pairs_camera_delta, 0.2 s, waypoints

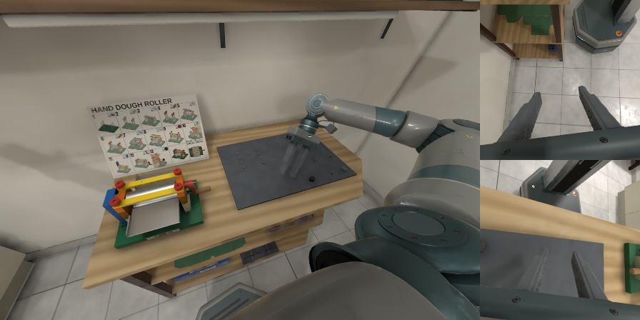R 185 48 617, -33 92 22, -87 -20 -45, 44. L -805 283 222, 34 54 77, 48 61 -64, 70. Base. Head -28 44. Camera 551, 0 -72 -70

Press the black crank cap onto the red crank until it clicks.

R: position x=+74 y=-3 z=+19 rotation rx=-8.2 ry=+22.7 rz=-3.7 | L: position x=+0 y=+0 z=+0 | base forward=+0 left=+0 turn_left=+0.0 | head pan=+0.1 tilt=+0.0
